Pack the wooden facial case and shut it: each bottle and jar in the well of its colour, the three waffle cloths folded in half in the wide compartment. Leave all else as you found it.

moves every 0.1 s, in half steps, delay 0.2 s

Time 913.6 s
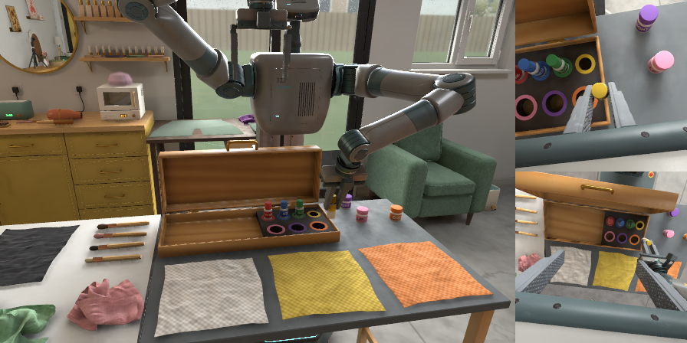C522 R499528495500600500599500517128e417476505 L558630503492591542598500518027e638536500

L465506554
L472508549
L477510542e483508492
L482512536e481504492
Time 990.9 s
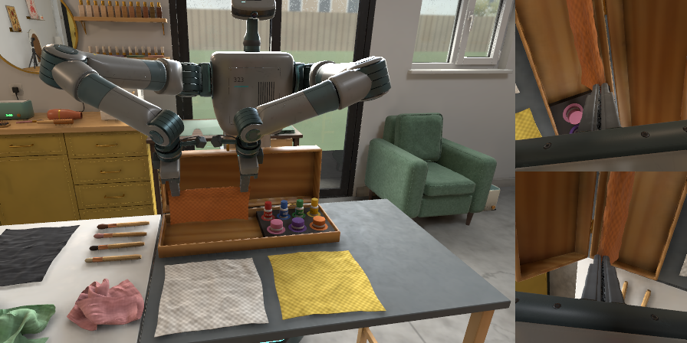C522 R436612487491587549515550415002e370520483 L487612497492587549484450585002e571525484

R493522545510500501500 L495522546510500501500
R493518539508500501500 L495518540508500501500
R496514532 L498514530506500501500
R497510522 L499510522
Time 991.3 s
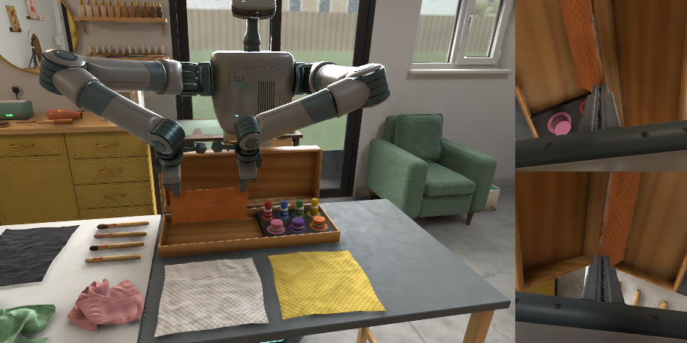C522 R434617495491583555514555418002e368524484 L486616505491583554485445582002e570530483

hold
L501502508
hold
hold
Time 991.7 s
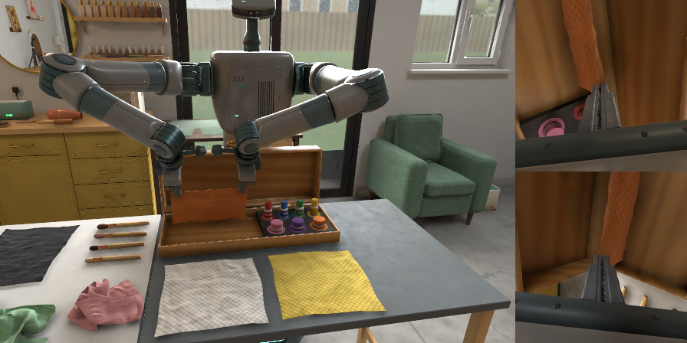C522 R433619499491582556514557419002e368526484 L485619508490582556485443581002e570533483

hold
hold
hold
hold
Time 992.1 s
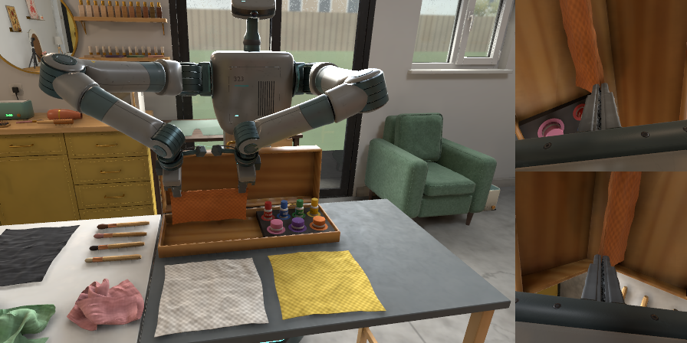C522 R433619499491582556514557419002e368526484 L485619509490582556485443581002e570533483

hold
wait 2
R502500504 L503502504
R501504506 L503504504
R503510508 L503510506
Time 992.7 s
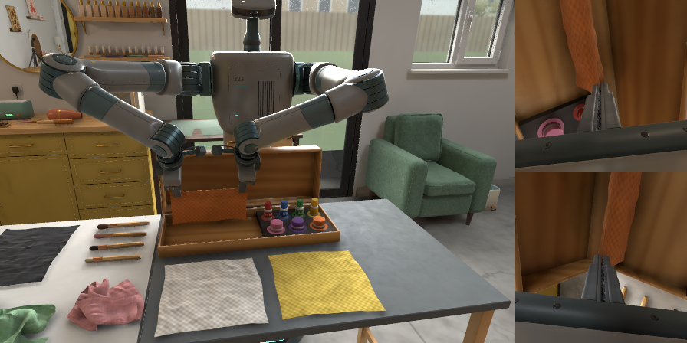C522 R433619499491582556514557419002e368526484 L485619509490582556485443581002e570533483

R503514508 L505514509
R503518506 L505518507
R504520502 L505522505
R503522494e505528495 L505522495
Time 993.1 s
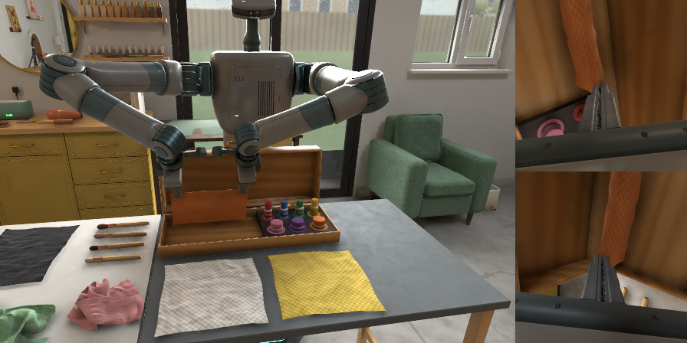C522 R434620500490582556514557419002e368526484 L485620509490582556485443581002e570534483

R504520486e505532495 L506522487
R504518480 L506520481
R507516477 L507516477
R507516477 L507516477
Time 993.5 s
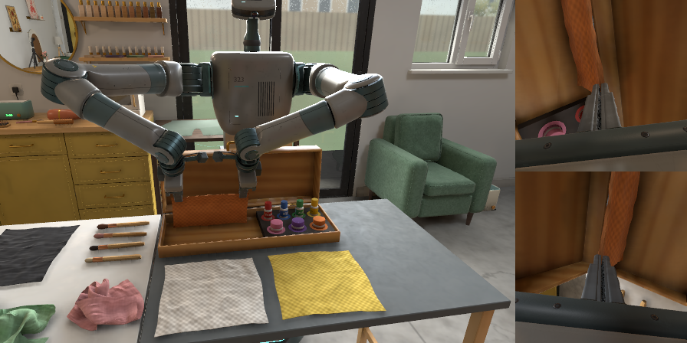C522 R434624499490582557514557419002e369530483 L486624509490582556485443581002e570536483

R507518477500498502500 L507518475e494512499
R505520476 L507520477e492512499
R505520476 L507522477
R505522478500500500500 L507522479
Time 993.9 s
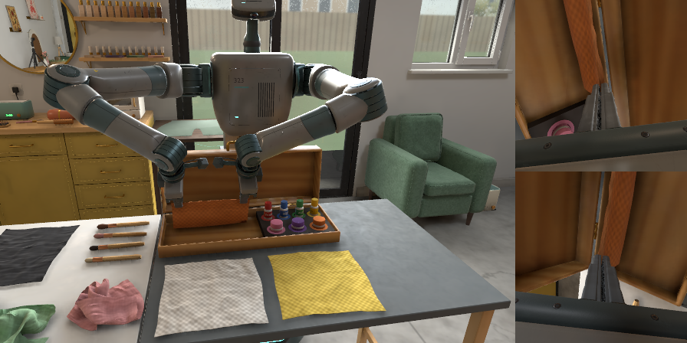C522 R435627495490582557514557419002e370533482 L486627504490582557485443581002e570539483

R507522479 L507522479
R507522479 L507522479
R507520479 L507522479
R507520479 L507522479
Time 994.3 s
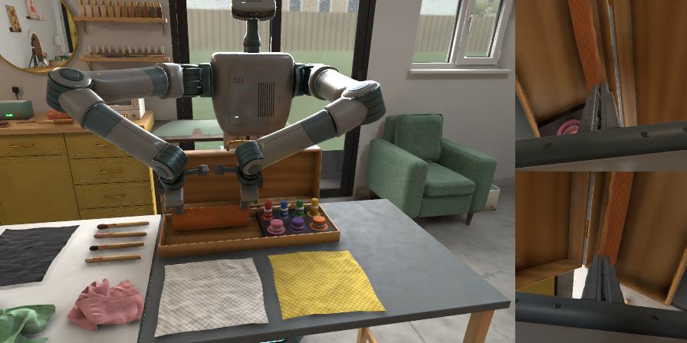C522 R435631491490582557515558420002e373535480 L487631500490582557485443580002e569541483

R505522478 L506522481
R505522478 L504522480
R505522478 L504522480
R506522481 L504524480
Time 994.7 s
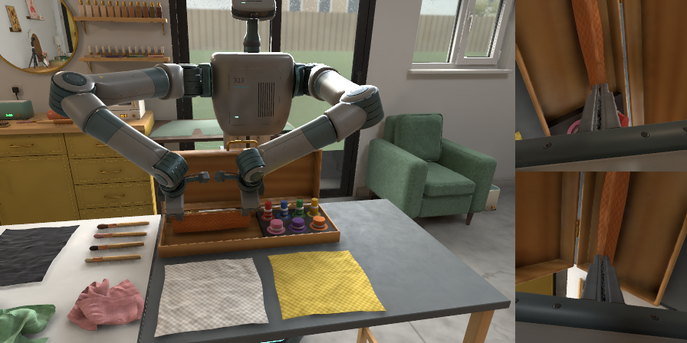C522 R436634487490582557515558420002e376537478 L488634497490582557485443581002e568544483

R506524481 L506524481
R506524481 L506524481
R506524481 L506524481500500502500
R506524481 L506524481
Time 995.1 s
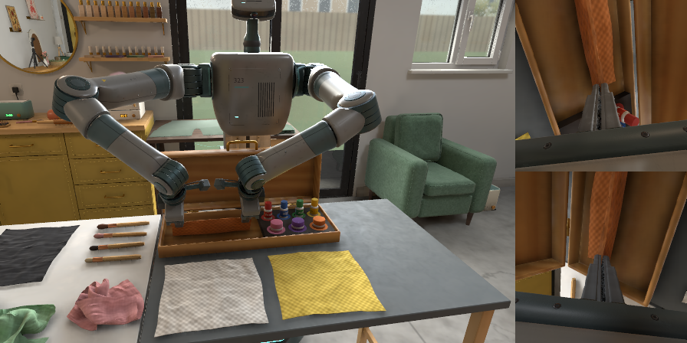C522 R437638484490582557515558420002e378540476 L488638493490582557485443581002e567547483

R506524483 L506524481
R504522482 L504522482
R504518484 L504520484
R503516488 L503516488
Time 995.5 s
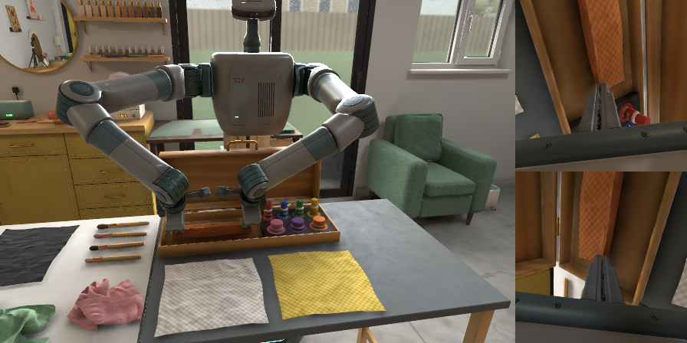C522 R438643480490582557514558420002e381542475 L489643490490582557485442580002e566550483

R503512492 L503512492
L502506496
hold
hold
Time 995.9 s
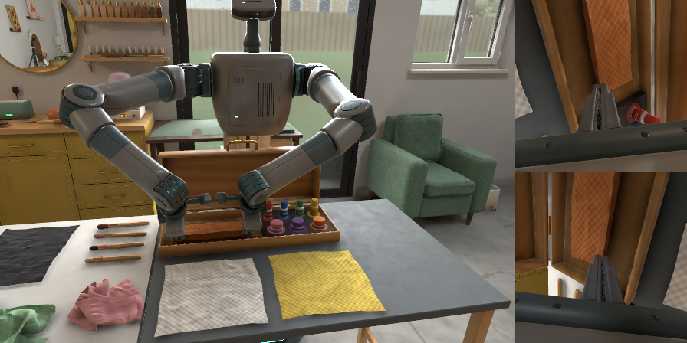C522 R438646478490582557514558420002e383544474 L489646487490582557485442580002e565553483

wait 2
R502498502
R506498503 L504500502
Re513500493
hold
L504498502
